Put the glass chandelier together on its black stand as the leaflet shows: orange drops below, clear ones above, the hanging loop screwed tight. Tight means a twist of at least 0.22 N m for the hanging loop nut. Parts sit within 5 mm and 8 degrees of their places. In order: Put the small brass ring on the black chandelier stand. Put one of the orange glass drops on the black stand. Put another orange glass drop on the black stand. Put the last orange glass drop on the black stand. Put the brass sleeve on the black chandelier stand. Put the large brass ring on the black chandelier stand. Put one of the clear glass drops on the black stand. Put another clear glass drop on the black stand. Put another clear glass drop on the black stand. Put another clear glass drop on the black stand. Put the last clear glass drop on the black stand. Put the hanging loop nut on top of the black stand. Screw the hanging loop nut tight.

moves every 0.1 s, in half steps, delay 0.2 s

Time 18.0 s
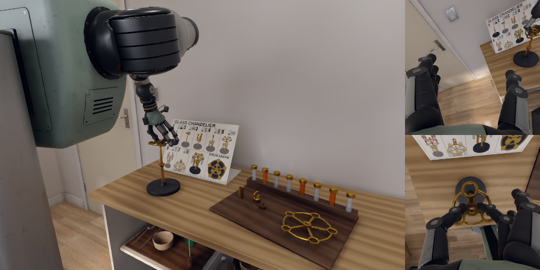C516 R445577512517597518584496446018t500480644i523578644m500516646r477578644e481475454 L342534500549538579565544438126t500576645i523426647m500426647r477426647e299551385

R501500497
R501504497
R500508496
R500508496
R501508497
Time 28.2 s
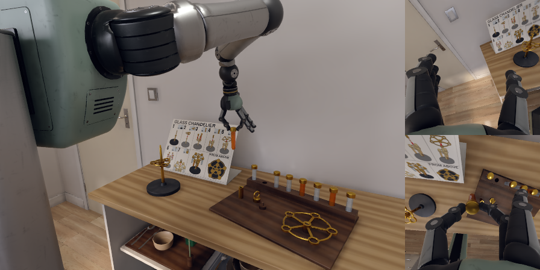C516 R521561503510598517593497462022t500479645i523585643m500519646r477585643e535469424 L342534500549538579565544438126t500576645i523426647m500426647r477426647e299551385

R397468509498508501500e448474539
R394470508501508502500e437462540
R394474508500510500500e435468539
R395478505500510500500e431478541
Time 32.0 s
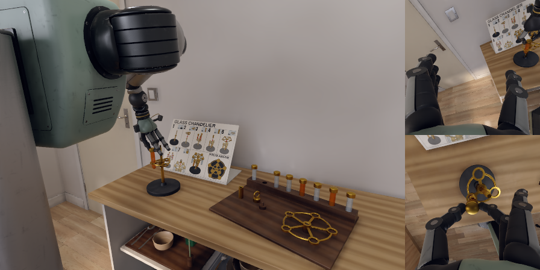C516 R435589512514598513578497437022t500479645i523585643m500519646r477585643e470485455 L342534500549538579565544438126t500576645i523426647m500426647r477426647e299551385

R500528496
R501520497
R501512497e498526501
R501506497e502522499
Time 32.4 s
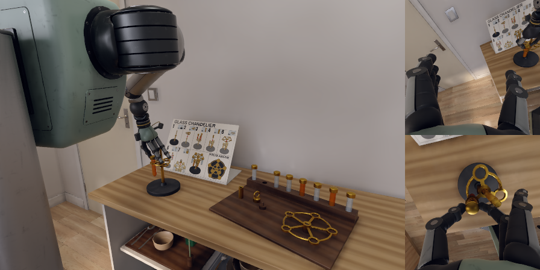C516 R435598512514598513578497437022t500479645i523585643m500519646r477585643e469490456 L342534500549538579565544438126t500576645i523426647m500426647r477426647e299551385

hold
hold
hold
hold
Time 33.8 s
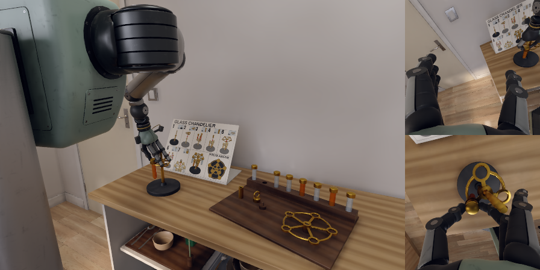C516 R435599512514598513578497437022t500479645i523585643m500519646r477585643e470493456 L342534500549538579565544438126t500576645i523426647m500426647r477426647e299551385

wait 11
R503500496
hold
hold
hold
hold
Rt500505498i500502499m500493498r500502499
Rt500501500i500501500m500499500r500501500
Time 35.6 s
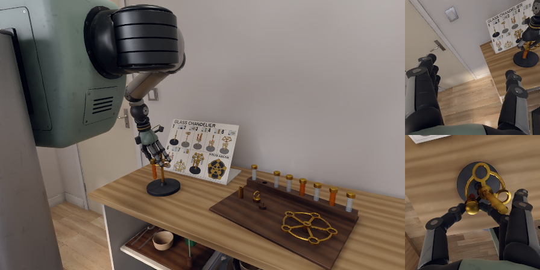C516 R435600512514598513578497437022t500479645i523585643m500519646r477585643e470493456 L342534500549538579565544438126t500576645i523426647m500426647r477426647e299551385

Rt500499500m500501500
Rt500499500
Rt500499500i500499500m500500499r500499500
Rt500498500i500501500m500501500r500501500
Rt500495500i500502499m500505500r500502499
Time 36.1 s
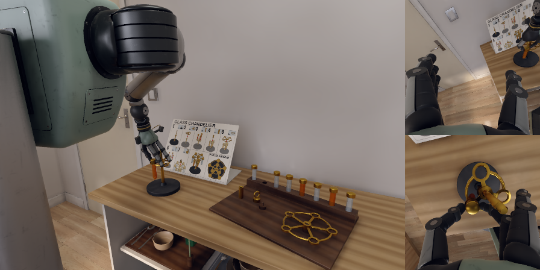C516 R435600511514598513578497437027t500477645i523584643m500521646r477584643e470493456 L342534500549538579565544438126t500576645i523426647m500426647r477426647e299551385

Rt500494500i500510493m500506500r500510493
R501498497t500496500i500510493r500510493
Ri500506495m500502500r500506495
Ri500511491r500511491
hold
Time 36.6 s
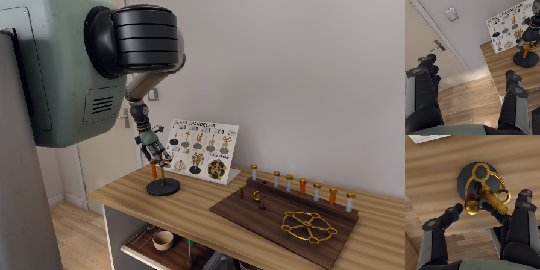C516 R435600512514598513578497437037t500472645i523592638m500526646r477592638e470493456 L342534500549538579565544438126t500576645i523426647m500426647r477426647e299551385

hold
hold
R503472496i500506495r500506495
R504444496t500498500m500502500
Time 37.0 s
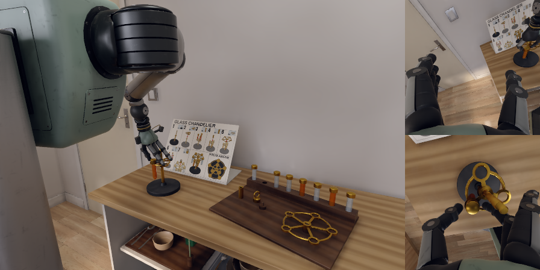C516 R435600512514598513578497437037t500472645i523597634m500526646r477597634e470493456 L342534500549538579565544438126t500576645i523426647m500426647r477426647e299551385

R518418491500506500500i500504496r500504496
R534408479500510500500i500502498r500502498
R554408469500512500500
R565422461500512500500e569428481
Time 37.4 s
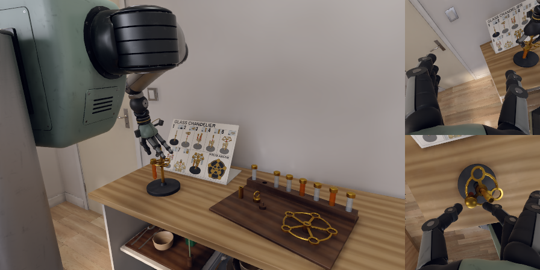C516 R439584510515598513576497435040t500471645i523601630m500528647r477601630e477482455 L342534500549538579565544438126t500576645i523426647m500426647r477426647e299551385

R574432456498510501500i500501499r500501499e570426474
R581440453498510501500e576440469
R585448451500512500500e573440462
R587452450500512500500e568444457
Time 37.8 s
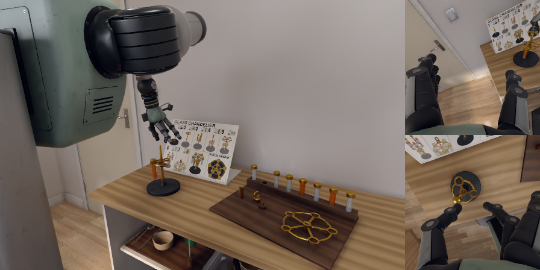C516 R454569501515598512570498429041t500470645i523602629m500528647r477602629e494467449 L342534500549538579565544438126t500576645i523426647m500426647r477426647e299551385

R590456451497512499500
R592462452497512499500
R596466455500510500500
R597468456500510500500
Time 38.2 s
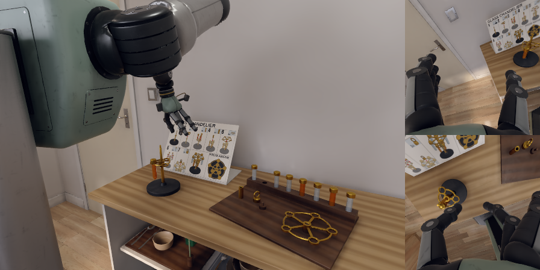C516 R471560492516598510564497423041t500470645i523603629m500528647r477603629e511457439 L342534500549538579565544438126t500576645i523426647m500426647r477426647e299551385

R598470458500512500500
R598474460500512500500e563486437
R599478462497510499500
R603480464497510499500
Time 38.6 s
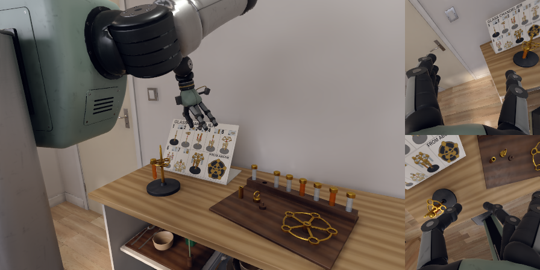C516 R492554483516598509558498418041t500470645i523603629m500528647r477603629e527454425 L342534500549538579565544438126t500576645i523426647m500426647r477426647e299551385

R606482470500512500500
R606484474502512499500
R606490474499512498500
R607492478499512498500e530506449
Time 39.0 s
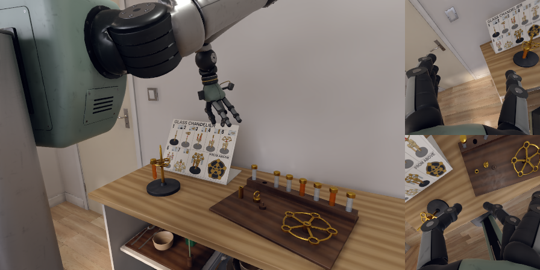C516 R514550476517598508551498414041t500470645i523603629m500528647r477603629e539455410 L342534500549538579565544438126t500576645i523426647m500426647r477426647e299551385

R607494482500510500500e525508456
R605496486500510500500e522512464
R608502489499512498500e518516473
R607508491501512497500
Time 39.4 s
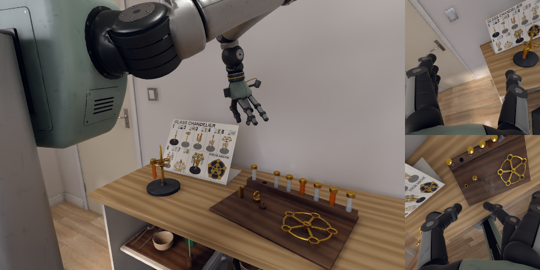C516 R538549472517598506543498410041t500470645i523603629m500528647r477603629e546457400 L342534500549538579565544438126t500576645i523426647m500426647r477426647e299551385

R606512494502512499500
R605518495502512499500
R604526497501510497500
R600532499499510498500
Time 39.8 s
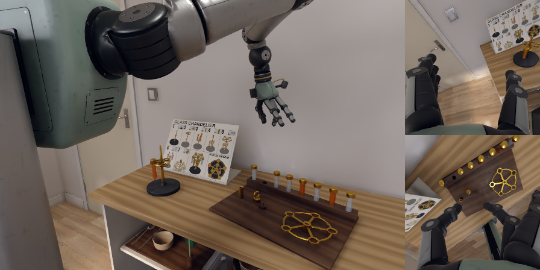C516 R561551470518598504535498406041t500470645i523603629m500528647r477603629e549462397 L342534500549538579565544438126t500576645i523426647m500426647r477426647e299551385

R594544500500512500500e503544528
R588558501502512499500e504556530
R569576499501512497500e500560531
R549586500501510497500e497564530
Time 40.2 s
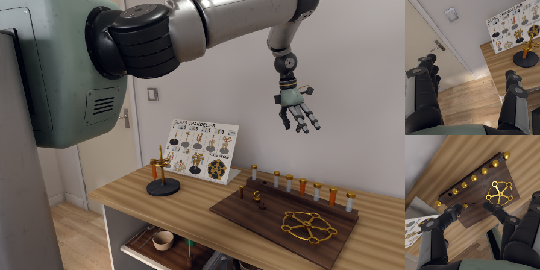C516 R583560470518598502527497404041t500470645i523603629m500528647r477603629e549471402 L342534500549538579565544438126t500576645i523426647m500426647r477426647e299551385

R524584499502506499500e497562526
R508580498502504499500e496556520
R497570499e498550510
R496566497 Le497502504
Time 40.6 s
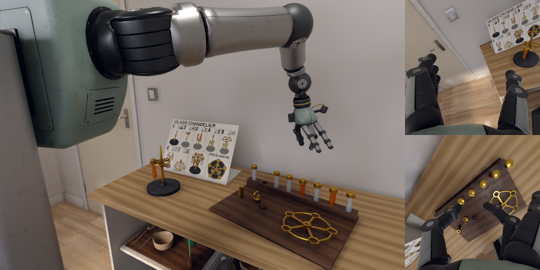C516 R593578471518598501521497402041t500470645i523603629m500528647r477603629e549483408 L342534500549538579565544438126t500576645i523426647m500426647r477426647e299551385

R496564497
R497560499
R498548496
R497526499
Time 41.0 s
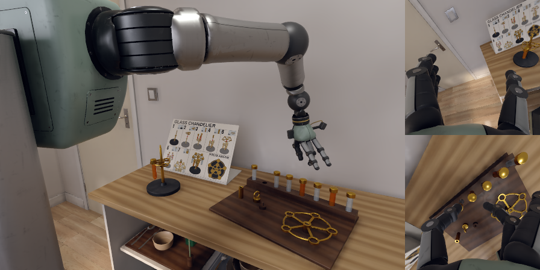C516 R593593471519598501520498402041t500470645i523603629m500528647r477603629e547492410 L342534500549538579565544438126t500576645i523426647m500426647r477426647e299551385

R497510499
hold
hold
hold
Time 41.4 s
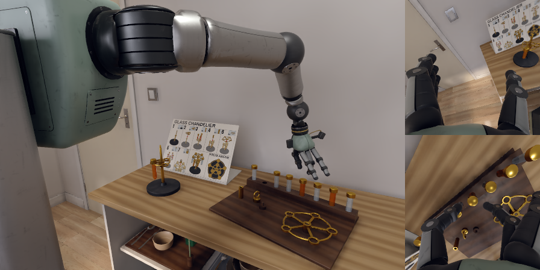C516 R593599471519598502520498402041t500470645i523603629m500528647r477603629e547494411 L342534500549538579565544438126t500576645i523426647m500426647r477426647e299551385

hold
hold
R497498499
R495498498
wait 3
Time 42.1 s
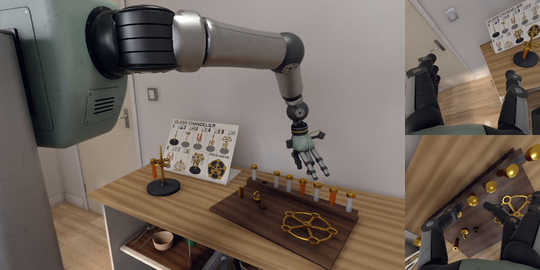C516 R592599471519598502520498402041t500470645i523603629m500528647r477603629e547494411 L342534500549538579565544438126t500576645i523426647m500426647r477426647e299551385

R496518497
R495540494500502500500t500502500m500498500
R497546495t500505500m500495500
R498538496t500505500
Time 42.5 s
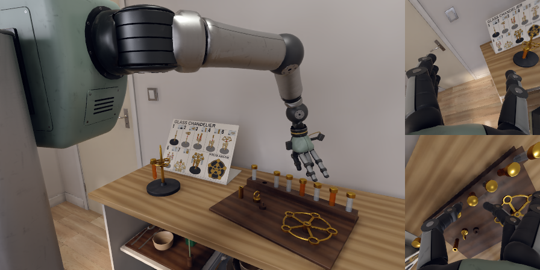C516 R592603470519598501520498402040t500470645i523603629m500528647r477603629e546497412 L342534500549538579565544438126t500576645i523426647m500426647r477426647e299551385

R497526499t500505500m500495500
R499514498t500505500m500495500
Rt500505500m500495500
Rt500505500m500495500
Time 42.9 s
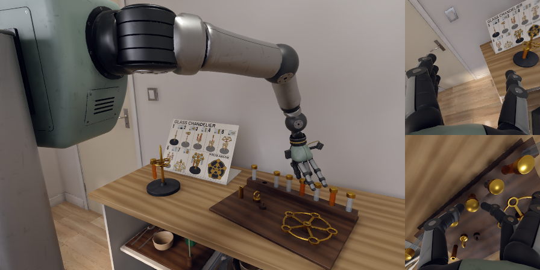C516 R592610470519598501519498402029t500476645i523603629m500522647r477603629e545501414 L342534500549538579565544438126t500576645i523426647m500426647r477426647e299551385

Rt500505500m500495500
Rt500503499i500499501m500495499r500499501
Rt500506497i500495504m500490496r500495504
Rt500508496i500494505m500486494r500494505
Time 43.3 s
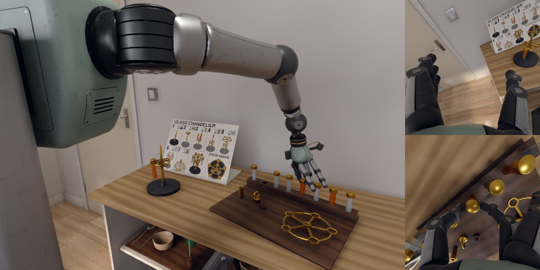C516 R592610470519598501519498402024t500479645i523603629m500520647r477603629e545501414 L342534500549538579565544438126t500576645i523426647m500426647r477426647e299551385

R498496496i500494505r500494505
R498480496t500510497i500494505m500486495r500494505
R499460498i500494505r500494505
R497440499500498500500i500493505r500493505
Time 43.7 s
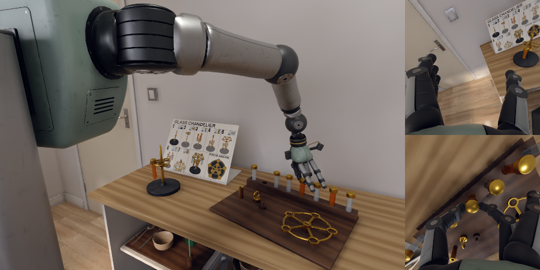C516 R592608470519598501519498402022t500479644i523596635m500518646r477596635e545500413 L342534500549538579565544438126t500576645i523426647m500426647r477426647e299551385

R496426500500494500500i500493504m500486495r500493504
R487408502500484500500i500494504r500494504
R476400505498476501500i500493504r500493504
R459400512498472501500i500493504r500493504
